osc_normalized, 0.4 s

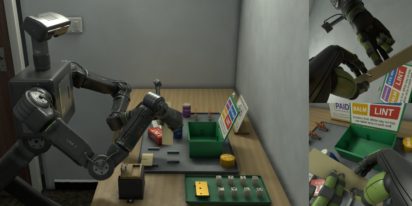R 517 0 145, -26 63 -73, 97 17 -19, 30, tips 15 24 124, 24 68 125, 7 71 126, -10 43 56, -22 42 51. L 494 41 168, 98 16 -9, -17 63 -76, 14, tips 15 -32 124, 23 -61 126, 6 -61 125, -10 -40 66, -21 -39 59. Base. Camera 517 -1423 778, -4 93 -35, 100 3 -2

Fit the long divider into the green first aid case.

[0.000, 0.000, 0.000, 0.000, 0.000, 0.000, 0.68, 0.000, 0.000, 0.000, 0.000, 0.000, 0.000, 0.000, 0.000, 0.000, 0.000, 0.000, 0.000, 0.000, 0.000, 0.000, 0.000, 0.000, 0.000, 0.000, 0.000, 0.000, 1.00, 0.003, -0.056, 0.000, 0.000, 0.056, -0.002, -0.001, 0.042, 0.000, 0.000, 0.000, 0.000, 0.000, 0.000, 0.000, 0.000, 0.000, 0.000]
